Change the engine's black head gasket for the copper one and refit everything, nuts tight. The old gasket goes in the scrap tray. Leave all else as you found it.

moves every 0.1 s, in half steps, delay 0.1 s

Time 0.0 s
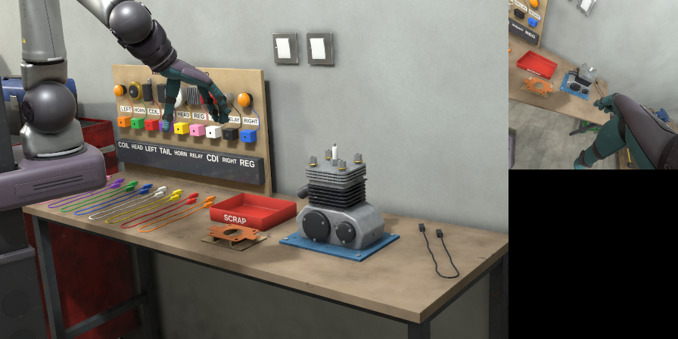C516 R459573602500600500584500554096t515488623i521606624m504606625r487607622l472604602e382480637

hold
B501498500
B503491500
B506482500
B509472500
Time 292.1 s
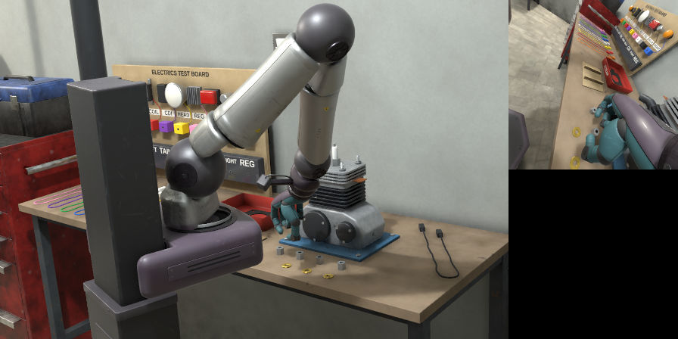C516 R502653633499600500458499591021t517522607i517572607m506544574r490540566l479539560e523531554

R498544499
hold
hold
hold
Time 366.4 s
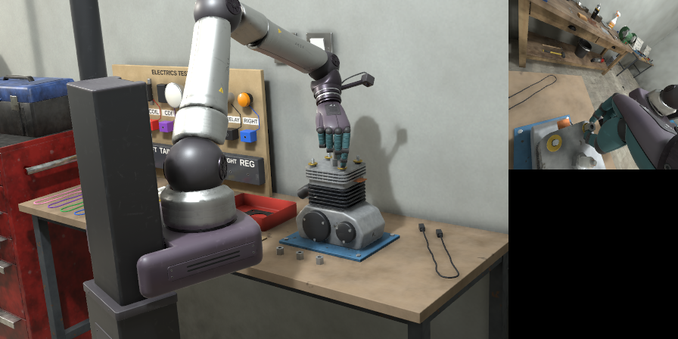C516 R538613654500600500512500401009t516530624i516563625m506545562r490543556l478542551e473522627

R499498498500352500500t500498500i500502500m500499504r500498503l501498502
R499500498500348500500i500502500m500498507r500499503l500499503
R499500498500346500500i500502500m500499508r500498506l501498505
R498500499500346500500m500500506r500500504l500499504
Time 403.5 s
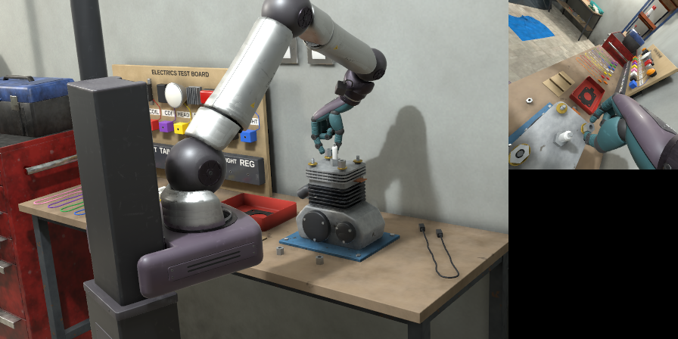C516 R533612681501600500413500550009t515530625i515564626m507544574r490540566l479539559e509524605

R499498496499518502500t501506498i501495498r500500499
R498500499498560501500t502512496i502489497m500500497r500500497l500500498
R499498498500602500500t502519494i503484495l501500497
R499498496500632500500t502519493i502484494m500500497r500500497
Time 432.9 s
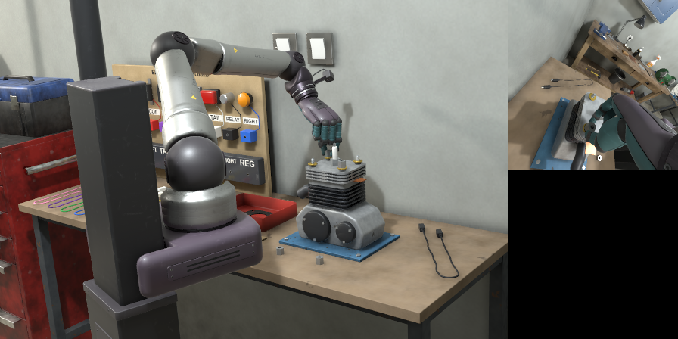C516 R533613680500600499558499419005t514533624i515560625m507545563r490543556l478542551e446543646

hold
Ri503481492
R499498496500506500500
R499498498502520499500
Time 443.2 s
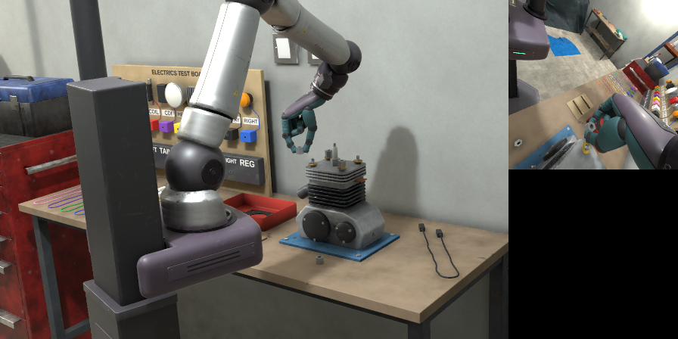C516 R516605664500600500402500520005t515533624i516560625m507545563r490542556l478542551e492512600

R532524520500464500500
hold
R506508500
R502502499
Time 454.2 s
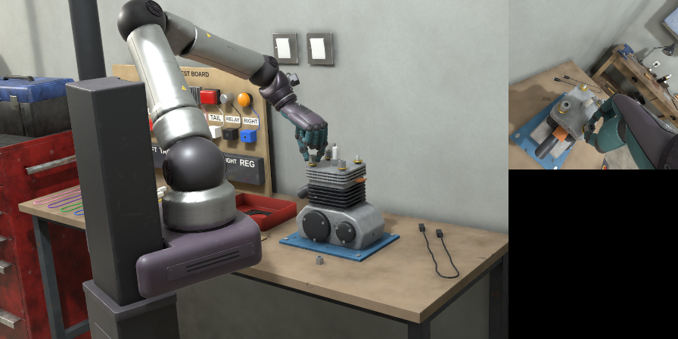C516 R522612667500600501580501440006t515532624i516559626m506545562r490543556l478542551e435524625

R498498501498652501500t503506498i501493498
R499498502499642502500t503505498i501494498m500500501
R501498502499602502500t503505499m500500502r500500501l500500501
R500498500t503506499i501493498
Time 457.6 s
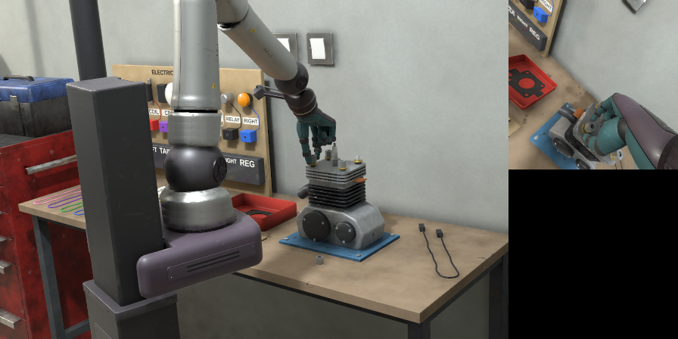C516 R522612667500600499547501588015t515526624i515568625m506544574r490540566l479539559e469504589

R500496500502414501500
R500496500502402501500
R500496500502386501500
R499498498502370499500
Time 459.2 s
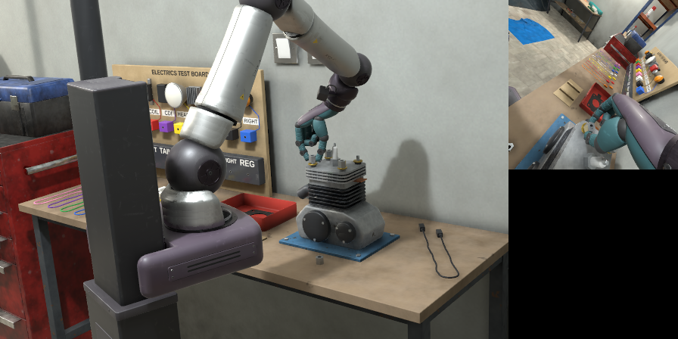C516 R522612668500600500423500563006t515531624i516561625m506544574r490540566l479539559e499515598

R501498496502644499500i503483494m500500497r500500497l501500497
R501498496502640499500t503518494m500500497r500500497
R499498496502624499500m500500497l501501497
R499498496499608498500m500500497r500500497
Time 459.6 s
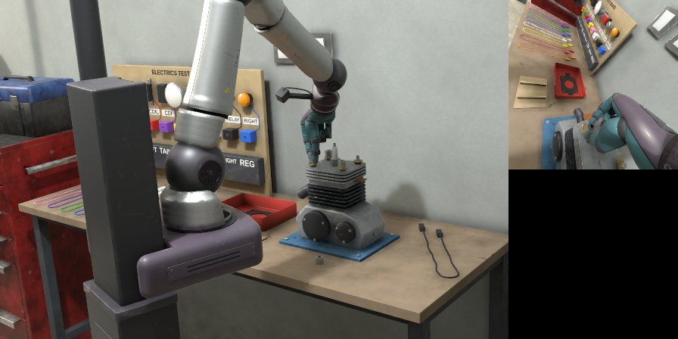C516 R522612668500600499488501599004t514533624i517560625m506544570r491540562l480539556e484507590

R499500496499594498500m500500497l500500498
R499498496499582498500m500500497r499500497l500500498
R497498497501570498500
R498498499502562499500m500500497r500501498l500501498
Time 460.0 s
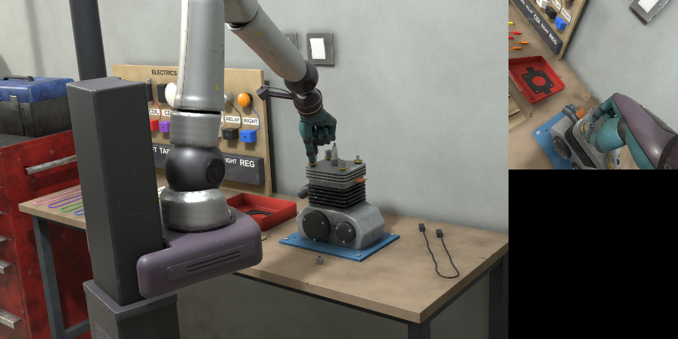C516 R522612667500600499539501592004t514533624i517560625m506544566r490540559l479540553e473504588

R498498499502558499500
R498498499500558500500e442502532
R498500499499560498500t504517494m500501499r499501499l500501499
R499500498499566498500e433510545
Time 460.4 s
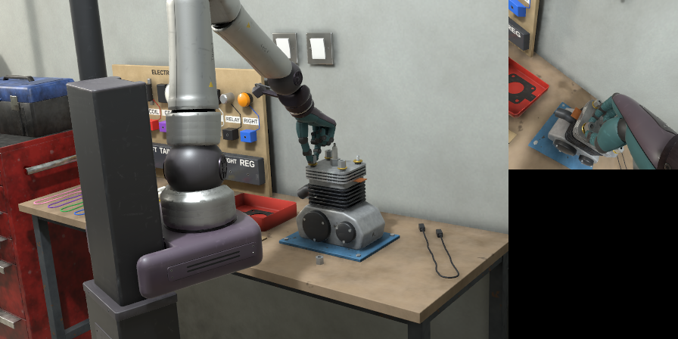C516 R522612667499600500567501575004t514533624i517560625m506544563r491541557l479540552e465504591

R499498498499570498500
R499498498499574498500r500502499l500501500
R499498498499590496500
R500498500499612496500
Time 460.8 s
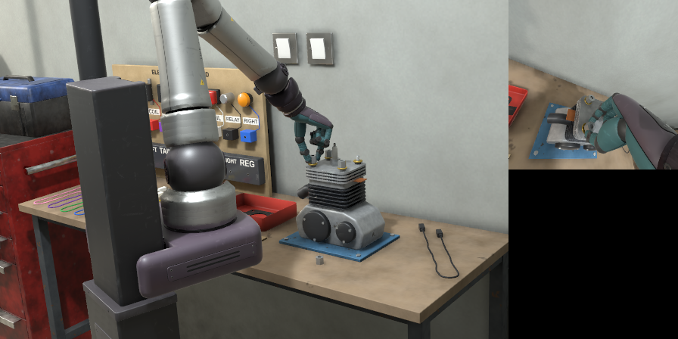C516 R522612667499600500590501544004t515533624i517560625m506545563r490542556l478542551e455506598

R500496500497630497500
R498496501499640498500
R498498501499644498500
R498498501499646498500
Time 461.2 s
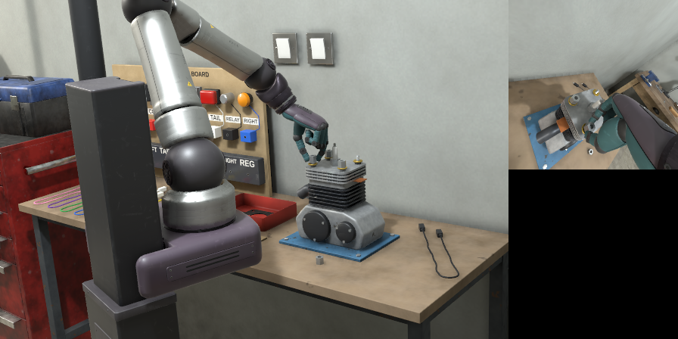C516 R522612667500600500597501477005t515533624i517559625m506545563r490543556l478542551e441515614

R498498501498646501500
R500498500498644501500
R500498500498644501500
R500498500498642501500
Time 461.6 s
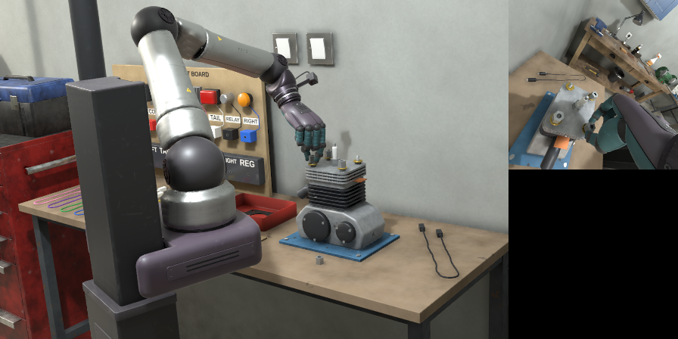C516 R522612667500600501552500414005t514533624i517559625m506545563r490543556l478542551e440529633

R500498500498610501500t505518494
R500498500499566502500
hold
hold
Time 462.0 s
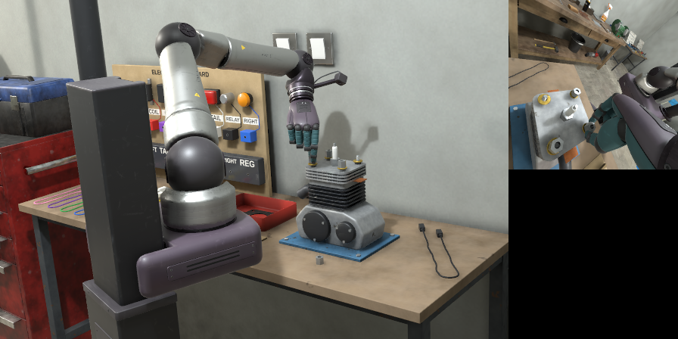C516 R521612667500600500498500400004t514533624i517560625m506545563r490543556l478542551e450539644

R501498498500502500500
hold
Rt503510497i501490496
Rt500502500i500498500
R501498498500496500500t500498500i500502500
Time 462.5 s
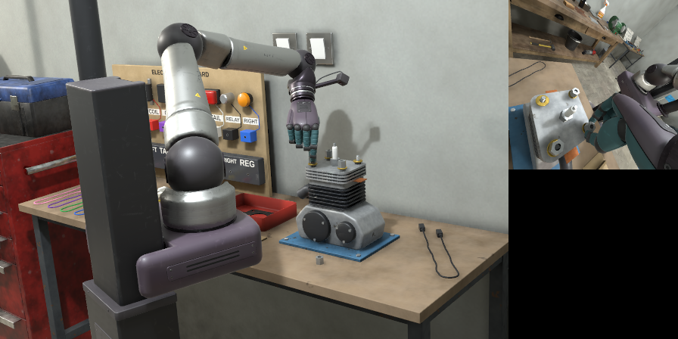C516 R521612667500600500496500400005t515533624i516560625m506545563r490543556l478542551e451539644

R501498498500492500500t500496500i500503500
R499498498500472500500t501495500i500504500
R499498498500434500500
R497498497502396499500i500503500m500499505r500500503l500500502
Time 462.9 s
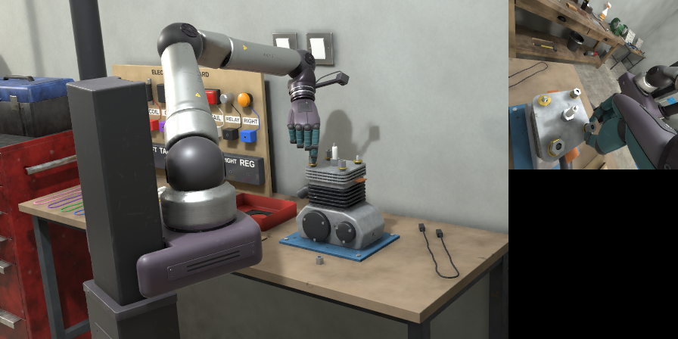C516 R522612667500600500500500400010t515529624i516563625m506545563r490543556l478542551e451539644

R497498497500368500500t500498500i499502500m500498507r500499504l501498505
R499496496500358500500i499502500m500498508r500496505l501497504
R499498498499354498500m500498504r500498505l501498505
R499498498499352498500m500500503r500501504l500500503
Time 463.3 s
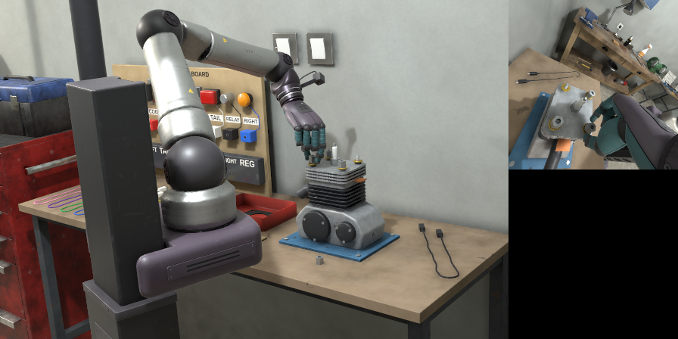C516 R522612667499600500558501418014t515526624i516567625m506543570r490541560l479540555e441529634

R498500499499352498500m500500502r500501503l500500503
R498500499500352500500r500500502
R498500499500352500500m500501502
R498500499502362499500r500499501
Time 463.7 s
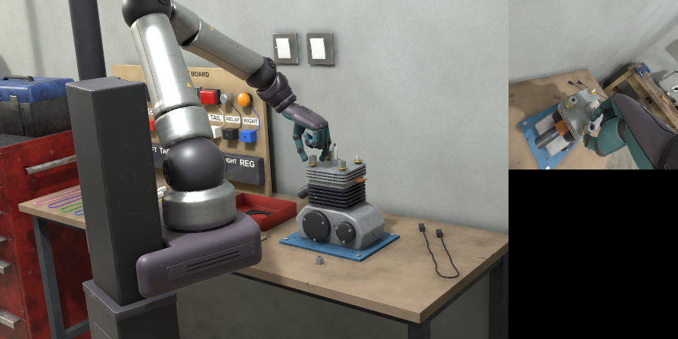C516 R522612667499600500599501485014t515526624i515568625m507542573r490541565l478539559e441515615

R498498499502386499500r500499501l500500501
R498496499502412499500
R499496498502430499500e566480445
R499496498502436499500
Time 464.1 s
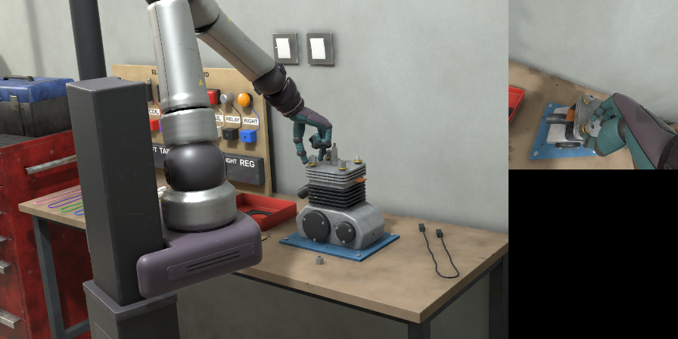C516 R522613667499600499587501550015t515526624i515568625m507543574r490540566l478539560e455506599

R501496498502440499500
R501496498502442499500e560492461
R501496496502442499500
R501498496502442499500e547498475
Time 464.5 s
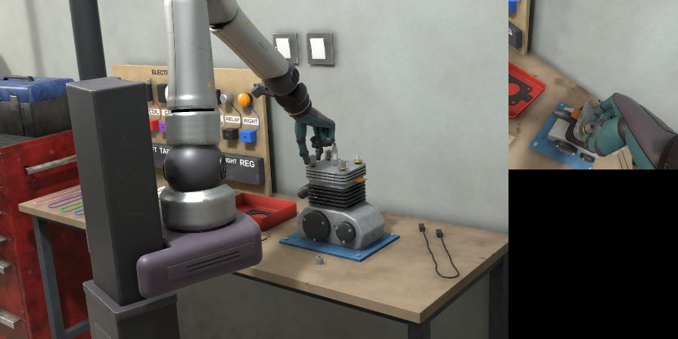C516 R522613668499600499565501576015t515526624i515568625m507543574r490540566l478539560e465504591

R501496498502442499500
R501498498502438499500
R500496500502424499500
R500496500502408499500
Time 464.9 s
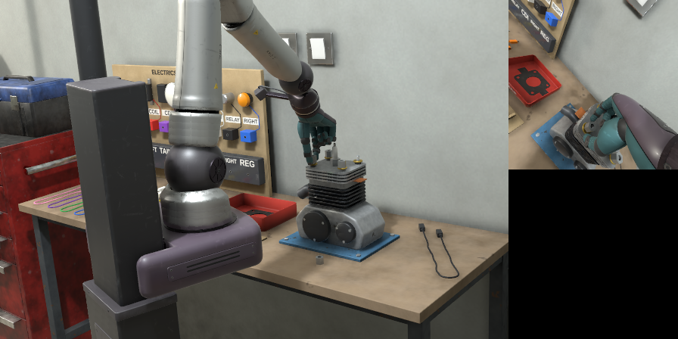C516 R522613667500600499539501592015t515526624i515568625m507543574r490540566l478539560e472504588

R500496500502390499500
R500498500502374501500
R499498498502362501500
R501498496502356501500
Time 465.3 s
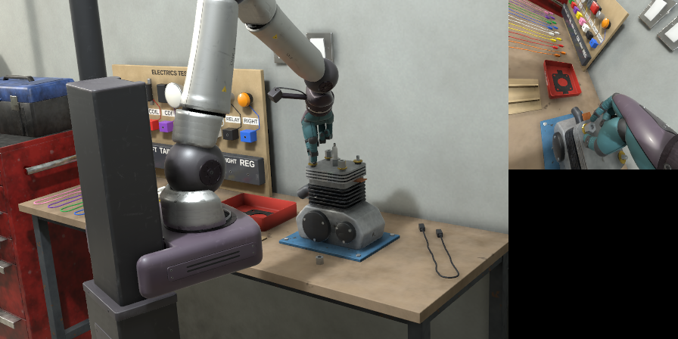C516 R522612668500600499485501599015t515526624i515568625m507543574r490540566l478539560e483507589

R501500496501354502500
R500500494500354500500
R500500494498382501500t500504500i500496500
R500500494498426501500
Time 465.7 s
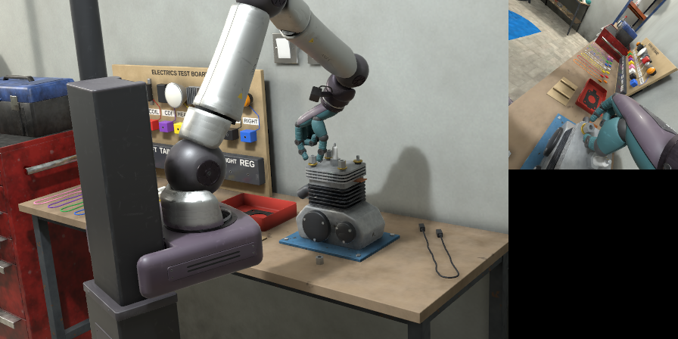C516 R521612668500600500419500559015t515526624i515568625m507543574r490540566l478539560e499514596

R501500496498470501500i500495500
R499500496500498500500t500503500i500495500
R499500498500536500500t500503500e481484491
R499500498500578500500t500503500
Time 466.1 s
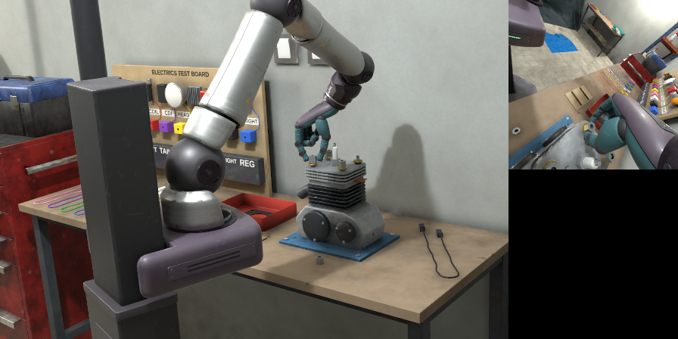C516 R522612668500600500405500531008t515530624i515562625m507543574r490540566l478539560e504518600

R501498498500616500500i501496499
R501498496500636500500t501509497i502489496m500500498r500501498l501500498
R501498496500644500500t503517494i503483493m500500497r500500497
R500498494500646500500t504519493i503482493m500500497r500500497l501500497
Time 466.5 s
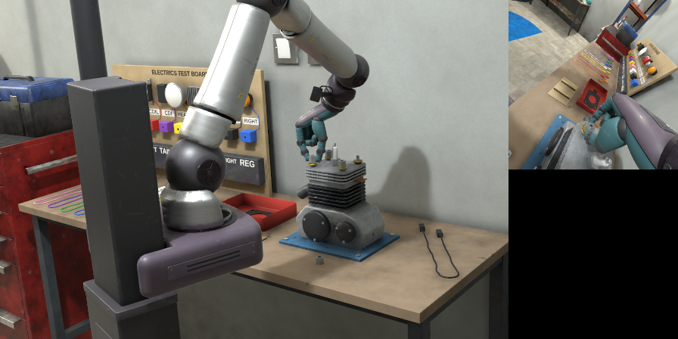C516 R522612668500600500432500573006t514531624i516560625m507543574r490540565l478539559e496512595

R500498494501636498500m500500497r500500497
R498498494501620498500m500500497r500500497l501500497
R498498494499606498500t504518494m500500497r500500497
R499498496500592500500m500500497r500500497l500500498
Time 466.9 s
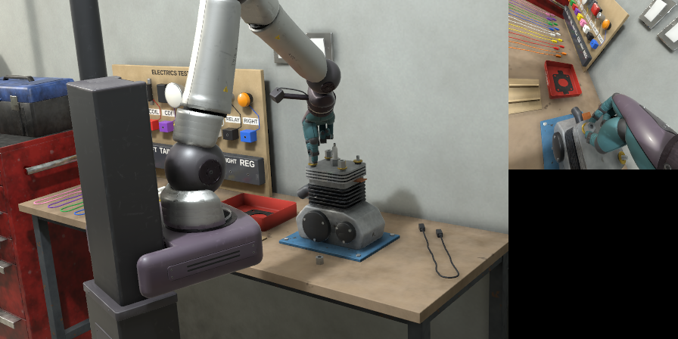C516 R522613668500600499500501600004t514533623i516559625m507544570r490540562l479539556e481506588

R497498497502578499500i502481493m500500497r500500497l500500498
R497498497501566498500
R497498497501560498500t504517494m500500497r500501498l500501498
R498498499499558498500
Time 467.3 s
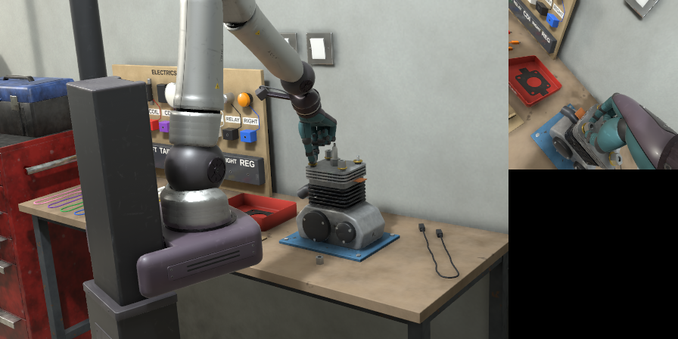C516 R522613667499600500545501589004t514533623i516560625m507544566r491540558l479539553e471504588

R498498499500558500500t504516495i503483493m500501498e436506533
R498498499500562500500t503515495i503483494m500501498r499501499l500501499e436508538
R498498499499566498500
R498498499499568498500r499501499l500501499e430516550
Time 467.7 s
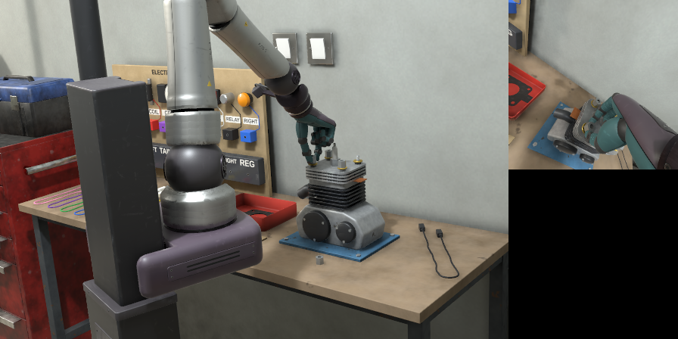C516 R522613667499600500571501570004t515533624i516560625m507545563r490541557l479541552e462504593

R498498499499574496500i503484494r500502499
R499498498499596498500t504514496
R499498498499618498500
R498496501499636498500
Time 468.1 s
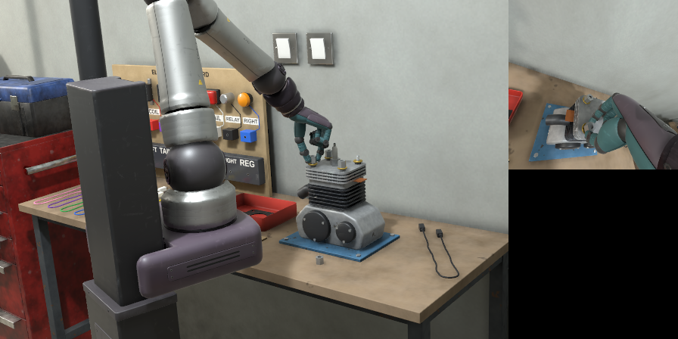C516 R522613667499600500593501537004t515533624i516559625m507545563r490543556l478542551e451507602

R498496501497644497500t503516495
R496498501498646499500
R498498501498646499500
R498498501500646500500
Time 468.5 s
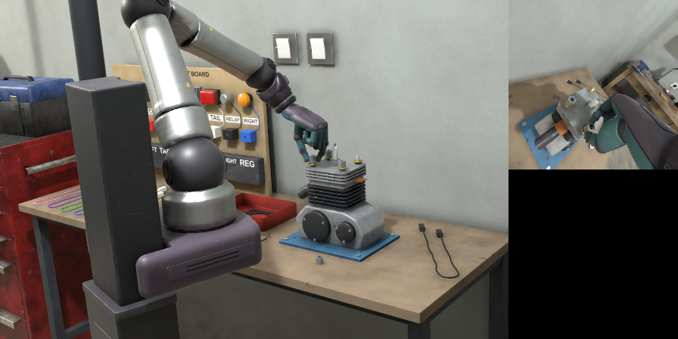C516 R522613667500600500593500463005t515532624i516559625m507545562r490543556l478542551e439519620

R499498502500646500500
R499498502500646500500
R501498502498636501500
R501498502498598501500
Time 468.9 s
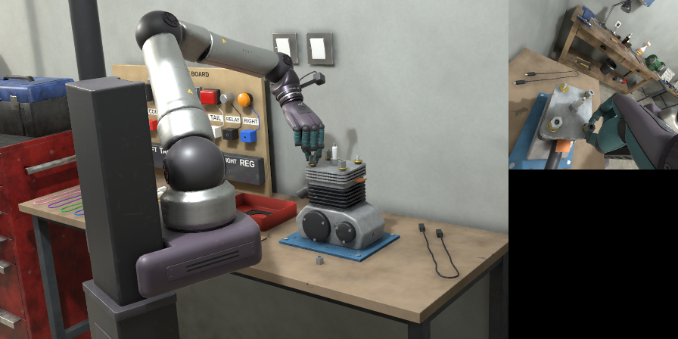C516 R521613667500600501538501408005t514533624i516559625m507545562r490543556l478542551e443533638

Rt505515495
hold
hold
hold
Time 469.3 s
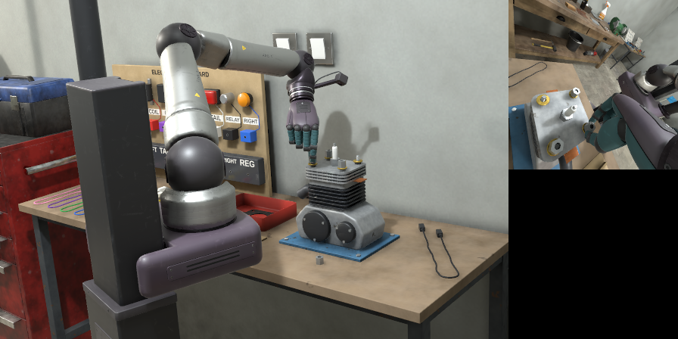C516 R521613667500600500497500400004t515533624i516560625m507545562r490543556l478542551e451539644

Rt505513496i502485495
Rt502506498i501493498
R501498498500498500500t500499500i500501500
R501498498500494500500t500498500i500502500
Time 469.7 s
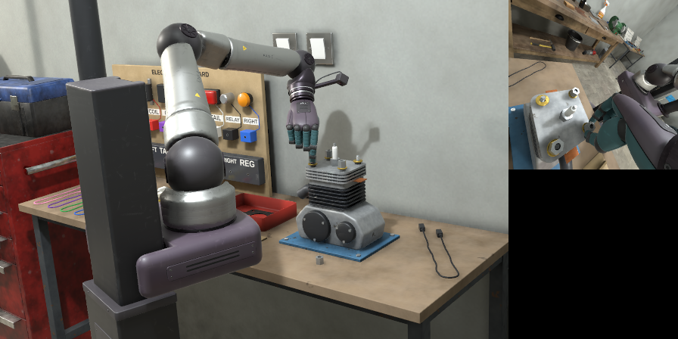C516 R521613667500600500496500400005t515533624i516560625m507545562r490543556l478542551e451539644

R501498498500482500500t500496500i500504500
R501498498500446500500t500494500i500506499m500499503r500498502l500499502
R499498496500406500500i499505500m500498505r500499504l500499503
R499496496500376500500m500498507r500497505l501497504
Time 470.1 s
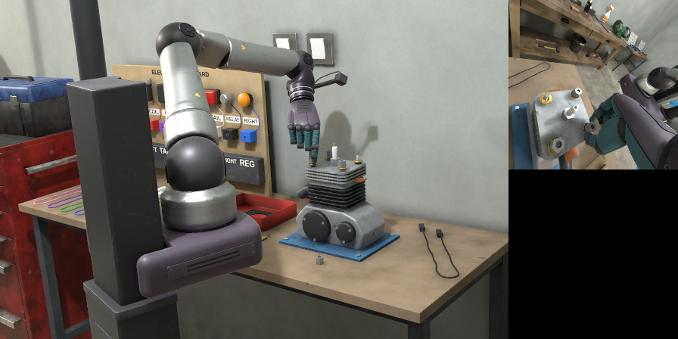C516 R522613668500600500505500400011t515529624i516565625m507545563r490542556l478541551e450538643

R497496497500362500500m499499507r500499506l501499505
R499498498500356500500m500500503r500500504
R499498498500354500500m500500502r500500504l500500503
R499498498499354498500t500500501m500500502
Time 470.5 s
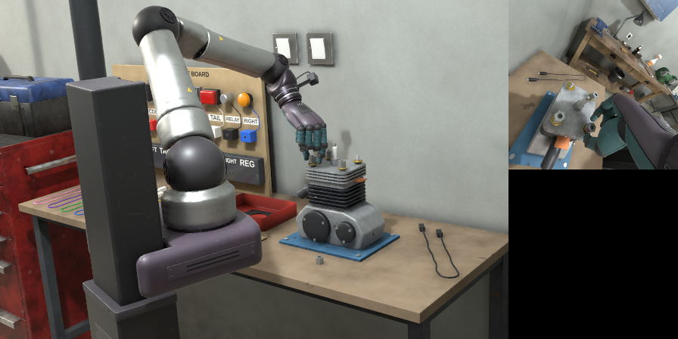C516 R522612667499600500568501427015t515526624i515568626m506542571r490540563l479539557e440527631

R498498499499354498500r500500502l500500502
R498500499499354498500
R498502499500358500500m500501501r500500501
R497500497502378499500m500501501
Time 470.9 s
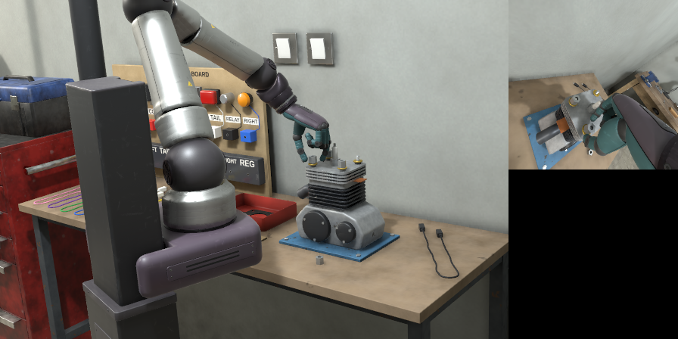C516 R522612667499600499600501497015t515526625i515568626m506542573r490540566l478539559e442513612

R498498499502402499500m500501501
R498496499504422499500m500501501e570474438
R499496498502432499500
R501496498502438499500
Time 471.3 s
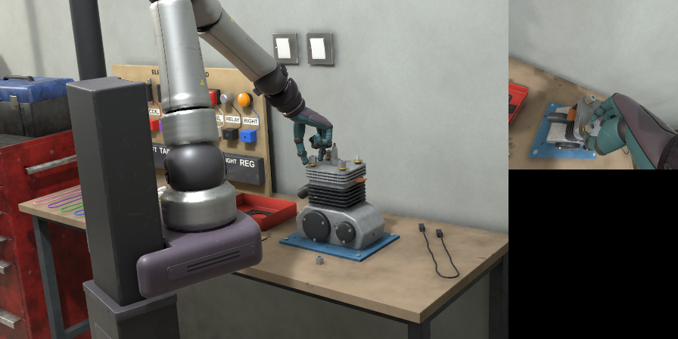C516 R522613667499600499584501555015t515526625i515568626m507543574r490540566l478539560e456506597

R503496497502440499500e563492458
R501496498502442499500
R501496498502444499500
R499496498502444499500e550500476
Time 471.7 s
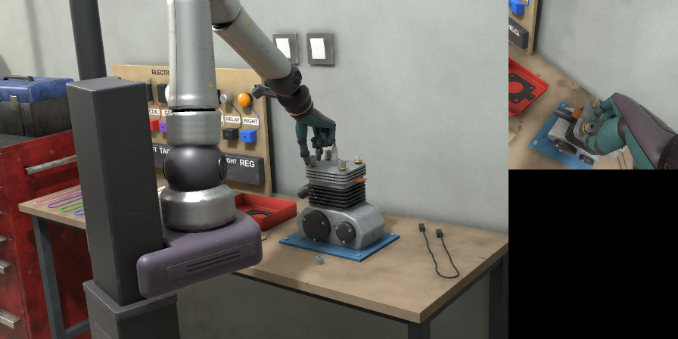C516 R522613667499600499561501579015t515526625i515568626m507544574r490540566l478539560e466504591

R501496496502440499500
R499498498500426500500
R500496500502414499500
R500496500502398499500
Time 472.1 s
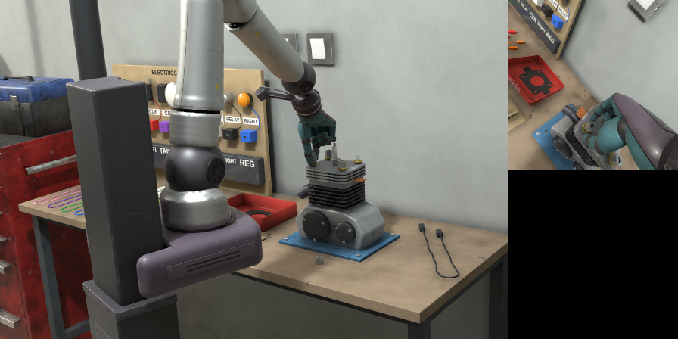C516 R522613667500600499533501594015t515526625i515568626m507544574r490540566l478539560e474504588

R500496500502382501500
R499498498502368501500
R501498498502358501500
R501500496502356501500
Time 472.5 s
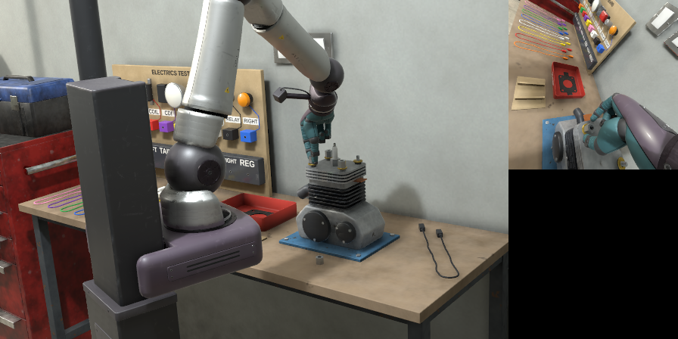C516 R522612668500600499474501596015t515526625i515568626m507544574r490540566l478539560e486508589

R500500494500356500500
R500500494500376500500t500506500i500494500
R500500494498418501500
R501500496498462501500t500506500i500494500
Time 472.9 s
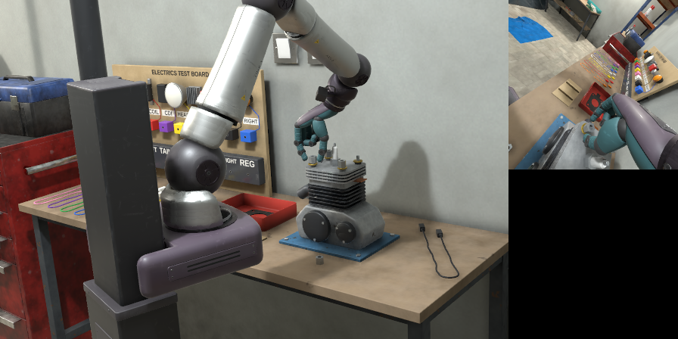C516 R522612668500600501414500550014t515527625i515567626m507544574r490540566l478539560e501516597

R501500496498494501500t501504499i501496499
R499500496500526500500t501510497i501490497m500500499r500500498l501500499e484490494
R499500498500568500500t502515495i503485495m500500497r500500497l501500497
R499500496500608500500t502519493i503481493
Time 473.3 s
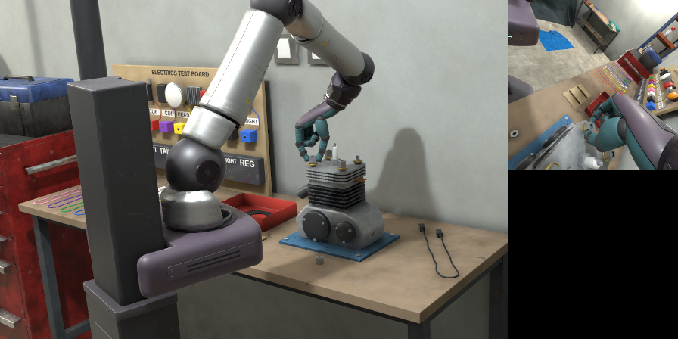C516 R522612668500600500408500538005t515533624i516561625m507544574r490540566l479539559e504518599

R499498496500632500500t502519493m500500497r500500497l501500497
R499498496500642500500t503520493m500500497r500500497
R499498498500644500500i503483494m500500497r500500497l500500498
R501498496499636498500t505518494i503484494m500500497r500500497l500500498
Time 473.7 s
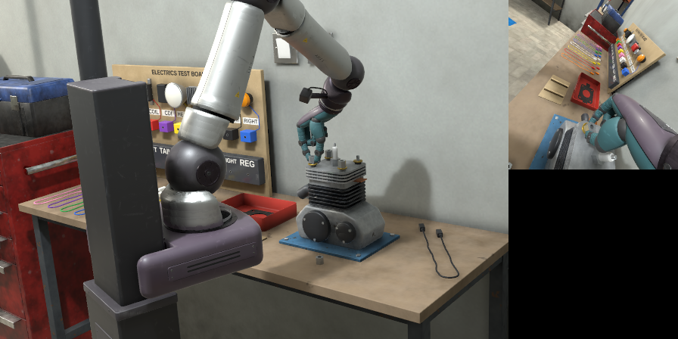C516 R522613668500600499447500585004t513533624i516559625m507544570r490540562l479539556e493510592

R501498496501620498500t504517494i502485494m500500497l500500498
R499500496501604498500t504516495i502487495m500500497r500501497l500501498
R499500496501590498500t504515496i502488496m500500497l500501498
R499498496499578498500t504514496m500500497
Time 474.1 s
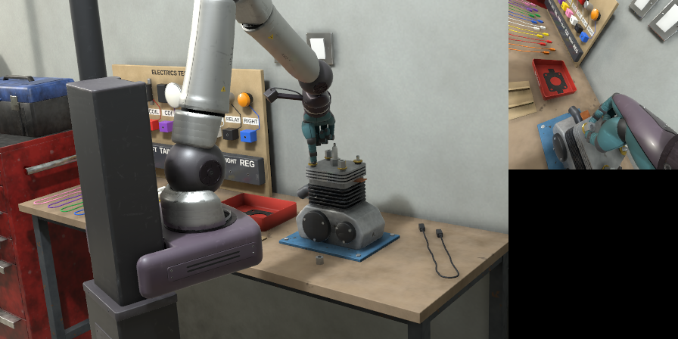C516 R522613668500600499514501599004t514533624i516560625m507544566r491540559l479540553e478505587

R499498498500568500500r499501499l500501499
R499498498502562499500m500501498l500501499
R498500499502558499500t503512496i502488496r499501499
R498500499501558498500i502489496r500501499e439504535
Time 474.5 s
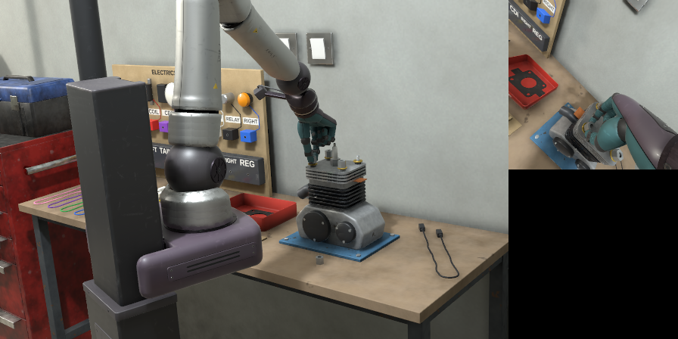C516 R522613667499600499552501585004t514534624i516560625m507544563r490541557l478541552e469504589

R498500499499562498500t503511497
R499500498499566498500r500501499e432512547
R500498500499570498500t504514495i502486495
R500498500499576498500t504516494i502484494
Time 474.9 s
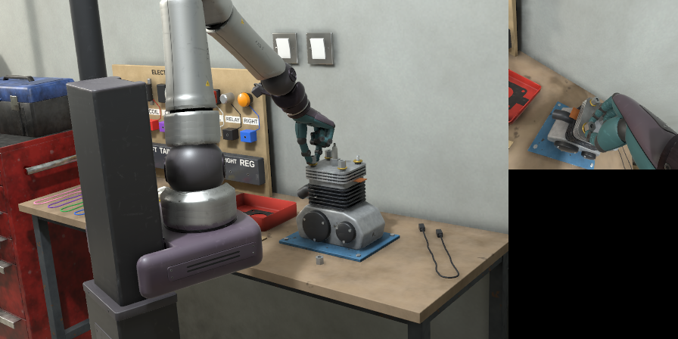C516 R522613667499600500577501564004t514534624i516561625m507545563r490542556l478542551e459505594

R500498500499596498500t504517494
R500498500498616499500t505518494i503483494
R499496498498634499500i503482494
R500496500498642499500t505519493
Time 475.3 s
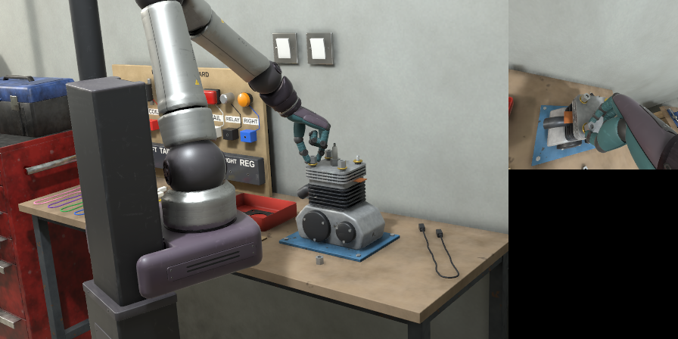C516 R522613667499600500598501520004t514534624i516560625m507545562r490543556l478542551e447510606

R500498500499644498500
R500498500499644498500t504517494i502485494
R500498500498644501500t504515495i502488495
R500500500498644501500t504513496i502490496
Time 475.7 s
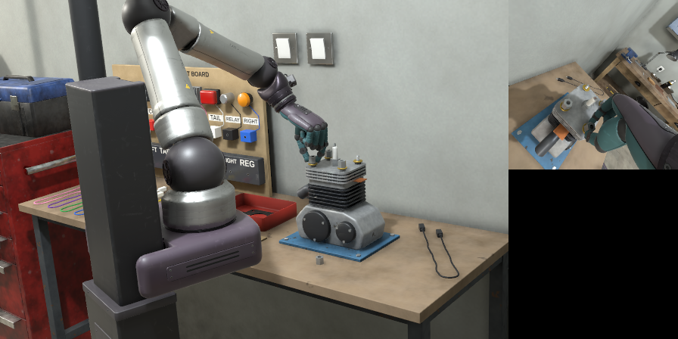C516 R522613667500600501584500446004t514533624i516559625m507545562r490543556l478542551e438523625

R500500500499646502500i501490497
R500498500499638502500t505515495i502488496
R500498500499602502500t505517494i503485495
hold
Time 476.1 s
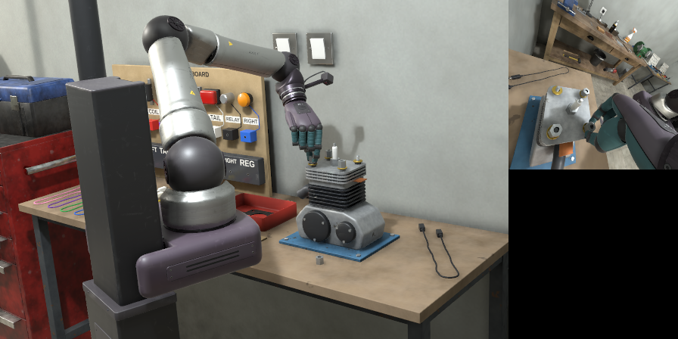C516 R521613667501600500521500402004t514533624i516560625m507545562r490543556l478542551e446536641

Ri502485495
Rt505515495
hold
hold
